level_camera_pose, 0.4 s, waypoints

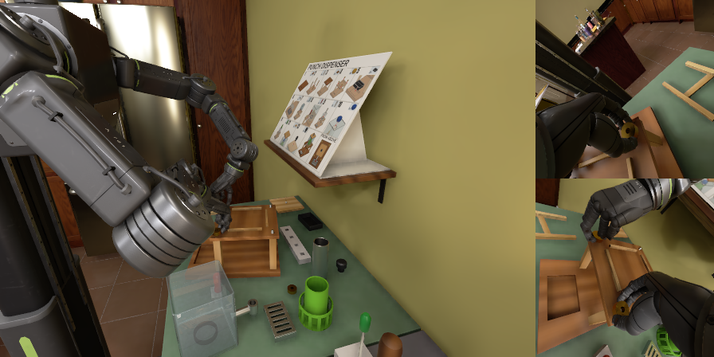R -154 394 634, -7 100 -5, 76 9 64, 18, tips 13 24 104, 20 54 105, 5 56 105, -8 35 47, -18 35 43. L -160 394 793, 8 100 2, 96 -8 26, 19, tips 13 -23 104, 20 -55 105, 5 -54 105, -8 -36 47, -18 -35 43. Base. Camera 549, -1 36 93, 100 2 0
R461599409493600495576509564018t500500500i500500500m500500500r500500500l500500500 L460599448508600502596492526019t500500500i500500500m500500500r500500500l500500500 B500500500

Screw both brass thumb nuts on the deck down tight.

R461599409493600495576509564004t501507497i500497499m500496498 L460598449508600503596491526004t500492498i499505499m500502499
